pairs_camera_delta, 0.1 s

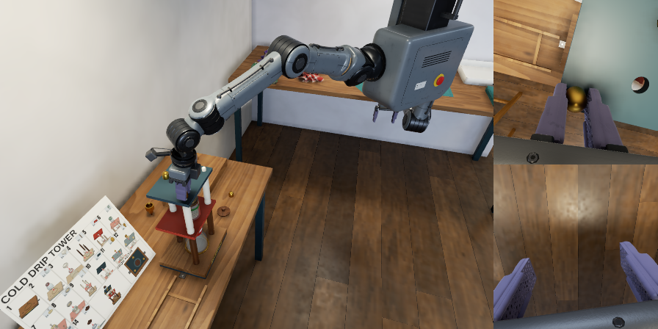R 796 -258 1876, 1 78 62, -99 -8 11, 94. L -188 83 962, -12 76 64, 22 -61 76, 22. Base. Camera 1763, -1 -78 -62

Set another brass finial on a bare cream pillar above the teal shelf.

R: position x=+0 y=+0 z=+0 | L: position x=+0 y=+3 z=+2 rotation rx=-0.1 ry=+0.0 rz=+0.0 grip=-12 | base forward=+0 left=+0 turn_left=+0.0
